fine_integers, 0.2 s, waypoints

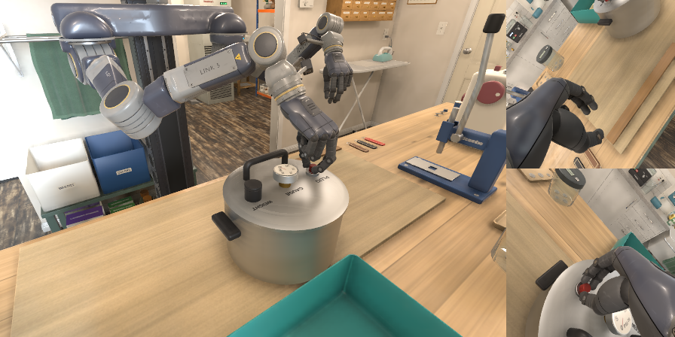R 635 89 182, 0 0 -100, 96 27 0, 10, tips 15 33 125, 24 59 125, 6 57 125, -10 43 56, -22 42 51. L 361 433 206, -1 0 -100, -91 41 1, 31, tips 15 -24 124, 24 -70 126, 6 -70 126, -10 -40 66, -21 -39 60. Base. Camera 966 -279 450, -72 48 -50, 55 83 0
63517,8890,18213,18935,25026,-52,961,1548,3335,12457,2429,5907,12550,614,5686,12520,-1011,4295,5564,-2209,4207,5091,36120,43273,20575,17002,-26364,-67,3144,1517,-2358,12427,2369,-6997,12562,637,-7006,12553,-1005,-4009,6590,-2108,-3949,5966,0,0,0

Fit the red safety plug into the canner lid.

63540,8854,18781,18930,25044,-82,1520,1550,2993,12455,2426,6255,12551,615,6037,12517,-1022,4320,5541,-2172,4210,5103,36153,43278,20544,17000,-26362,-64,3173,1542,-2422,12417,2372,-6993,12564,636,-7002,12556,-1011,-4017,6501,-2163,-3925,5900,14,0,-4
